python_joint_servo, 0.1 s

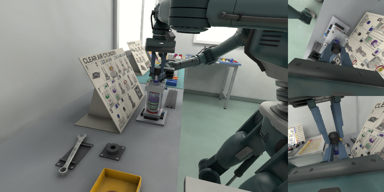R joints 37 49 -60 96 -23 43 -104, 447 -68 966, 12 99 0, 99 -12 0, 15. L joints 89 3 -87 80 88 -93 3, 448 -64 997, 1 0 -100, 96 27 1, 27. Torso joints 417. Base. Camera 376 608 1143, 16 -92 -37, -98 -20 7
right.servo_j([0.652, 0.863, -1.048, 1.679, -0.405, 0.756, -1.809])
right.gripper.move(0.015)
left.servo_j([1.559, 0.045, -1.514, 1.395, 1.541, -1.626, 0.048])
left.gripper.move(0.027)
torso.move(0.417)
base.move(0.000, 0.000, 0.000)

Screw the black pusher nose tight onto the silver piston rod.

right.servo_j([0.654, 0.861, -1.051, 1.679, -0.406, 0.753, -1.806])
right.gripper.move(0.000)
left.servo_j([1.564, 0.042, -1.523, 1.393, 1.542, -1.620, -0.457])
left.gripper.move(0.000)
torso.move(0.418)
